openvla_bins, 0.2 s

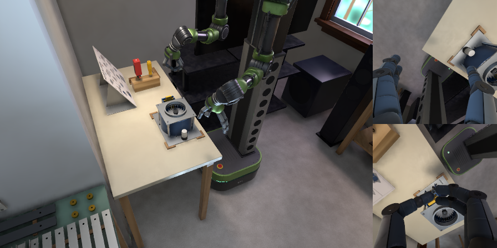R -74 -320 1459, 4 66 75, 99 6 -11, 1, tips 0 -10 130, 12 9 131, -12 8 130. L 124 -6 1173, -1 70 71, -81 -42 40, 126, tips 0 75 146, 12 -74 146, -12 -74 147. Base. Camera 1867, 1 -70 -71

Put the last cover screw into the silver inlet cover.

143 159 113 129 117 114 1 128 128 128 128 128 128 128 128 128 128 128 128 128 128 128 254 128 128 128 128 128 128 128 128 128 128 128 128
